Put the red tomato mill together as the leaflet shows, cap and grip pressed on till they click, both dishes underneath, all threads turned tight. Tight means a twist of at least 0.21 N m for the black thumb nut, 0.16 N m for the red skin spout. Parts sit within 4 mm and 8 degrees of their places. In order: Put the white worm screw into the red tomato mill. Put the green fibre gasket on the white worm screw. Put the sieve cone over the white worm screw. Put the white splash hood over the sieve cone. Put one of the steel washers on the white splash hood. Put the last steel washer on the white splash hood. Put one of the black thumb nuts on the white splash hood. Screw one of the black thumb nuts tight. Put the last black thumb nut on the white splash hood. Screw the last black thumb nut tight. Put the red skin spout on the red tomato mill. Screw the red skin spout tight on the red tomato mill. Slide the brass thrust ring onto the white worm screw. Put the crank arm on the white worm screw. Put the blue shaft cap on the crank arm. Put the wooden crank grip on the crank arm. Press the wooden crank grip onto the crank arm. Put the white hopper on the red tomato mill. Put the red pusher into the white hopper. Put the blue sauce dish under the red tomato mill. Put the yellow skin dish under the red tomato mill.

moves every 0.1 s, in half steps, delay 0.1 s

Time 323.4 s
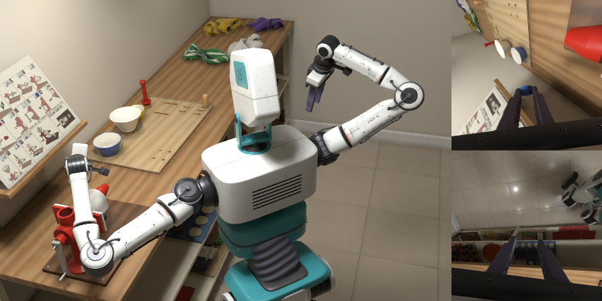C534 R565739662487596526442514420048e630701602 L356754619473548584485584447024e398753499

L465490396502478472500
L465492396502476472500e531518473
L466496393502476472500e529520478
L468500393500478473500e526512481
L472504391499478471500e524504482
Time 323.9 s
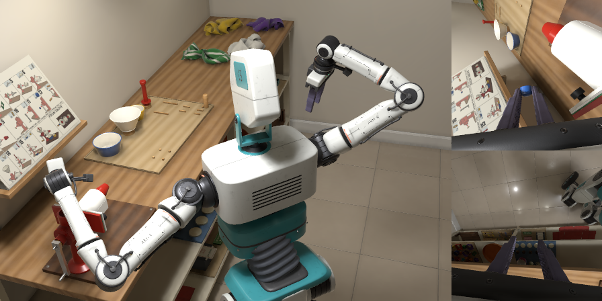C534 R565739661487596527442514420048e630702602 L347751590469553579519585450024e407759490

L476508392499478471500e524502482
L479514393497478471500e522496483
L483518392497478470500e519494486
L487524393497476470500
L491528394495478470500
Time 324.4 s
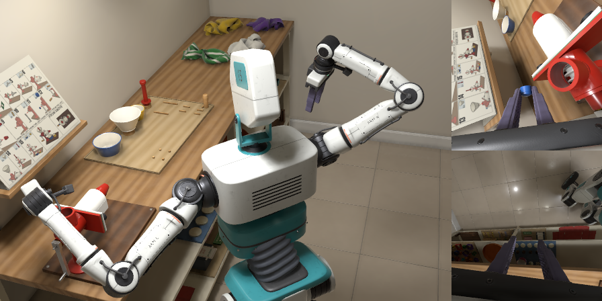C534 R565739662487596527442514420048e630702602 L341754561469562572551574457024e414760486

L498534396495478470500
L505540398495478470500e524492484
L515546401496482474500e529502485
L522550409496486480500e534504483
L534552437496490489500e545516482
